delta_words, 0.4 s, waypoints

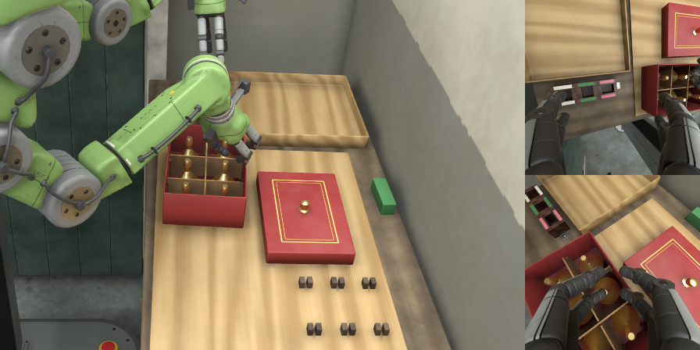R 39 864 1204, 27 85 45, 86 0 -51, 19, tips 19 -17 146, 18 18 147, -18 18 146, -18 -18 147. L -24 803 1478, 17 95 -27, -3 -27 -96, 126, tips 18 74 147, 18 -74 147, -18 -74 147, -18 74 147. Base. Camera 1762, 7 61 79, 99 -11 0

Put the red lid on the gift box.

R right 148 down 20 near 72 tipnear 2 cw 20 tipleft 2 open 1t500500500i500500500m500499500r500500500 L right 0 B500500500
